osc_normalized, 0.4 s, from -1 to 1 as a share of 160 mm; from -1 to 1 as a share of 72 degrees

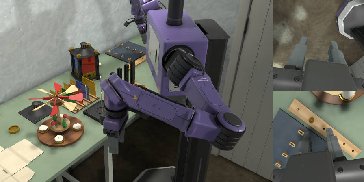R 46 -624 131, -24 2 -97, -1 100 2, 32. L 329 430 271, 0 0 -100, -43 -90 0, 46. Base. Camera 400 1203 986, -14 -82 -55, -99 15 2

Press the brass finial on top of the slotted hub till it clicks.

[-0.054, -0.048, -0.265, 0.000, -0.002, -0.013, 0.32, 0.000, -0.002, 0.001, 0.000, 0.000, 0.000, 0.03, 0.000, 0.000, 0.000]
